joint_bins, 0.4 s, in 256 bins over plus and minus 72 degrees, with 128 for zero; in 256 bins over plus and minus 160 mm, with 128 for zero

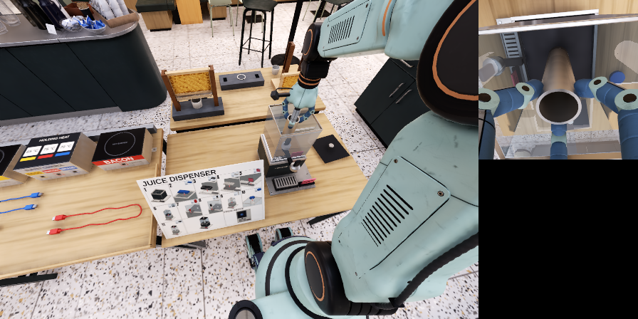R joints 10 7 104 1 60 24, 420 -76 307, 0 -1 -100, 82 -57 1, 37, tips 0 -26 146, 23 13 146, -23 14 146. Torso joints 247. Base. Camera 41 197 739, 50 -10 -86, -19 -98 0

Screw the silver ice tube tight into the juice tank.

128 128 128 128 128 208 40 128 128 128 128 128 128 128 128 128 128 128 128 128
